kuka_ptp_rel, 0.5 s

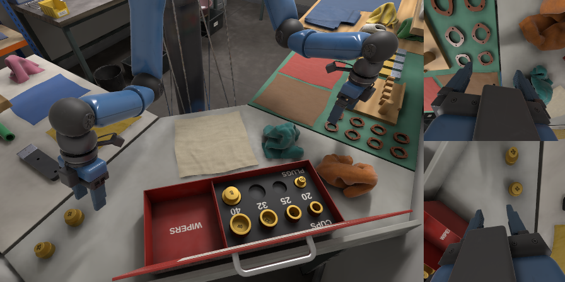R joints 52 23 100 -5 -104 13, 396 -648 114, 13 -31 -94, -92 -39 0, 53. L joints -12 39 74 0 -113 12, 630 100 106, 0 0 -100, 0 -100 0, 94. Torso joints 615. Base. Camera 782 -570 625, -50 40 -77, 64 77 -2

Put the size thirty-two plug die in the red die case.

R: PTP_REL {A1 7.50, A2 2.14, A3 -11.15, A4 0.01, A5 9.14, A6 1.41}
L: PTP_REL {A1 0.05, A2 0.01, A3 -0.06, A4 0.03, A5 0.04, A6 -0.04}
